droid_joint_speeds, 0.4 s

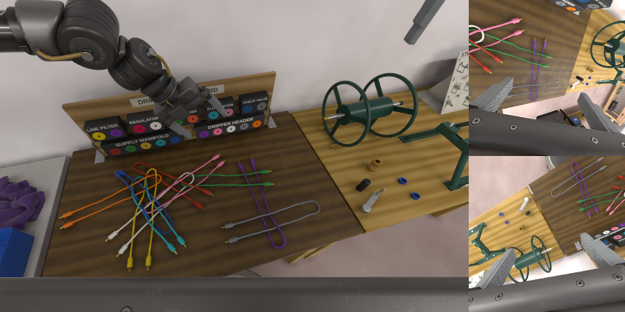R joints 152 29 -142 88 -84 51 126, 496 -370 565, 0 0 -100, 0 100 0, 110. L joints 107 34 -105 114 -47 8 8, 510 80 338, 11 -52 -85, 18 -83 53, 110. Torso joints 859. Base. Head 0 54. Camera 123 0 725, 58 0 -81, 0 -100 0

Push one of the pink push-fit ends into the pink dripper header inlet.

[0.00, 0.00, 0.00, 0.00, 0.00, 0.00, 0.00, 0.00, -0.42, 0.32, 0.26, 0.23, -0.16, -0.54, 1.38, 0.00, 0.000, 0.000, 0.000, 0.000, 0.00, 0.00]
